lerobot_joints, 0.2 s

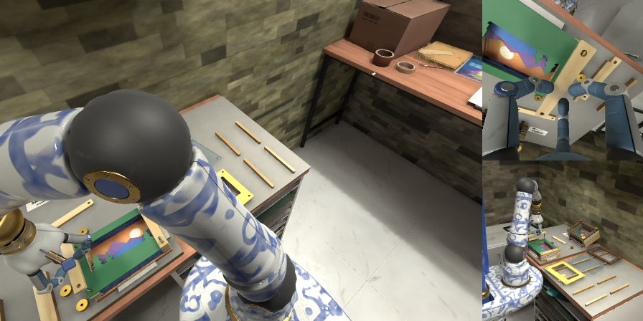R joints -36 18 11 105 -5 58 -40, 363 301 118, 1 -1 -100, 1 100 -1, 23, tips 0 -23 133, 15 10 131, -15 10 131. Torso joints 543. Base. Camera 0 103 663, 50 -40 -77, -63 -78 0
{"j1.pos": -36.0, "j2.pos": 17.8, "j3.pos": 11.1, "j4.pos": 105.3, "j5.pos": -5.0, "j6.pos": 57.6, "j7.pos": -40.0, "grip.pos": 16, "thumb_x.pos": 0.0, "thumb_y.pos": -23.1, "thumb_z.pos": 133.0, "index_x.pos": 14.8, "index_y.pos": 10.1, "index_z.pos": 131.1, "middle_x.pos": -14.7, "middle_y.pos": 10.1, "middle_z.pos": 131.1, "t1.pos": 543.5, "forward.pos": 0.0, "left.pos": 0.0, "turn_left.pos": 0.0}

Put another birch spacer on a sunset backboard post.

{"j1.pos": -36.1, "j2.pos": 18.1, "j3.pos": 11.1, "j4.pos": 104.9, "j5.pos": -5.1, "j6.pos": 58.0, "j7.pos": -39.9, "grip.pos": 6, "thumb_x.pos": 0.0, "thumb_y.pos": -19.7, "thumb_z.pos": 131.3, "index_x.pos": 14.6, "index_y.pos": 8.2, "index_z.pos": 130.7, "middle_x.pos": -14.5, "middle_y.pos": 8.2, "middle_z.pos": 130.7, "t1.pos": 543.5, "forward.pos": 0.0, "left.pos": 0.0, "turn_left.pos": 0.0}
